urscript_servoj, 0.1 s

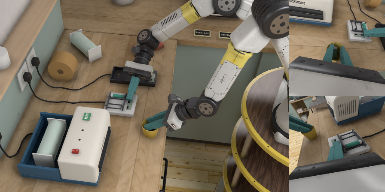R joints -8 68 12 66 55 57 59, 692 253 36, -11 89 -43, 99 13 1, 0. L joints 14 21 -20 139 -33 -34 11, 558 358 54, 74 9 -67, 13 -99 0, 23. Camera 212 1200 1100, 29 -65 -71, -91 -42 2
servoj([-0.1376, 1.1835, 0.2151, 1.1439, 0.9637, 0.9985, 1.0384]) # right
rq_move(255) # right
servoj([0.2436, 0.3727, -0.3447, 2.4239, -0.5835, -0.5880, 0.1932]) # left
rq_move(202) # left

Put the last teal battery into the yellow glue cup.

servoj([-0.1426, 1.1886, 0.2056, 1.1449, 0.9544, 0.9911, 1.0434]) # right
servoj([0.2435, 0.3720, -0.3445, 2.4237, -0.5839, -0.5867, 0.1936]) # left
rq_move(191) # left
